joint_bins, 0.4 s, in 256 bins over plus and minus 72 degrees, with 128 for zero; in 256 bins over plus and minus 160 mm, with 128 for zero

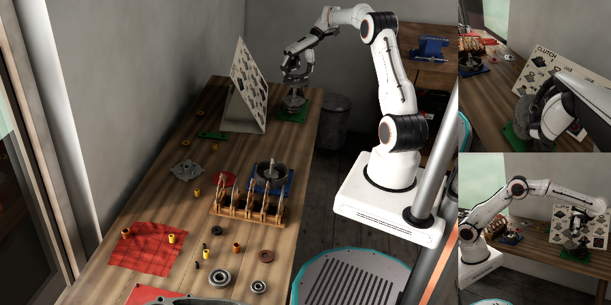R joints 50 44 65 7 107 -125, 554 -351 176, -13 27 -95, 78 62 7, 13, tips 24 43 155, 25 90 158, 9 64 89, -15 61 80, -31 59 73. Torso joints 514. Base. Camera -31 1226 1008, 40 -70 -59, -86 -51 1

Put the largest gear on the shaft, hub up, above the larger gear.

128 131 128 130 127 127 0 128 128 128 128 128 128 128 128 128 128 128 128 128 128 128 128 128 128 128
